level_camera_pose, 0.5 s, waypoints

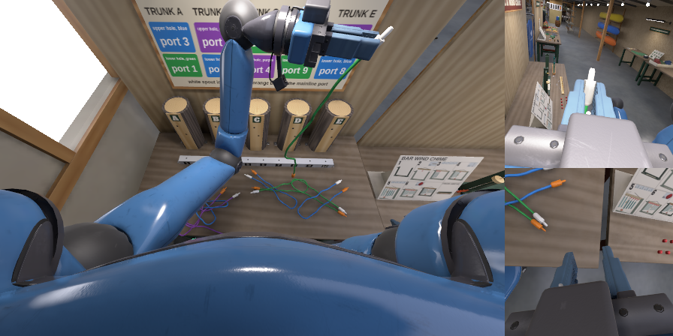R 549 643 117, 22 84 50, 91 -36 20, 36. L 191 153 313, 96 1 -28, -28 -1 -96, 15. Base. Head 0 62. Camera 1738, 0 88 47, 100 0 0
R637661279522584550591464520036 L548538328596501472472499404015 B500500500 E500500

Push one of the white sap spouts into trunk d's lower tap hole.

L548538328596501472472500404000
